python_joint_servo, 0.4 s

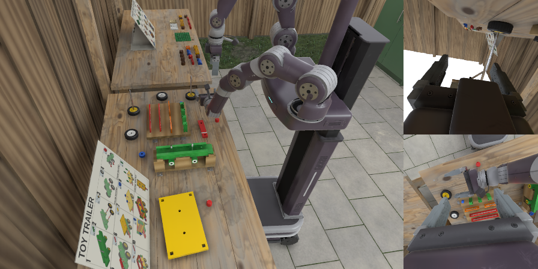R joints 7 13 13 127 0 27 -7, 347 -227 1062, 0 0 -100, 0 100 0, 94. L joints -44 82 37 41 -45 -65 -166, 373 -314 861, 9 -98 -18, 100 10 0, 94. Torso joints 806. Base. Camera 489 898 1693, -6 -72 -69, -100 6 3
right.servo_j([0.126, 0.220, 0.229, 2.223, 0.000, 0.470, -0.126])
right.gripper.move(0.094)
left.servo_j([-0.771, 1.430, 0.643, 0.715, -0.781, -1.130, -2.890])
left.gripper.move(0.094)
torso.move(0.806)
base.move(0.000, 0.000, 0.000)

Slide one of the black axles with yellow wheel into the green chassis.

left.servo_j([-0.644, 1.105, 0.786, 0.943, -0.773, -1.104, -2.916])
